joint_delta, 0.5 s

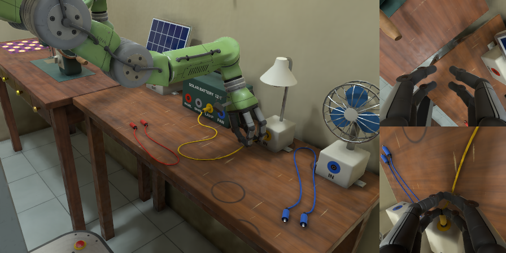R joints 3 -1 40 52 118 106 59, 527 -343 49, 4 -48 -88, 10 88 -47, 0, tips 19 -4 148, 18 7 148, -18 7 147, -18 -11 147. L joints 23 -27 78 53 136 125 -106, 447 355 135, 6 2 -100, 78 -63 3, 24, tips 18 20 147, 18 -20 147, -18 -20 147, -18 20 146. Torso joints 750. Base. Camera -147 -829 522, 59 66 -47, 76 -66 2

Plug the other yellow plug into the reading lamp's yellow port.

R499527488482502495504500t500512494i500481491m500486493r500515493 L499502499498500500501501t500500500i500500501m500500501r500500501 B500500500
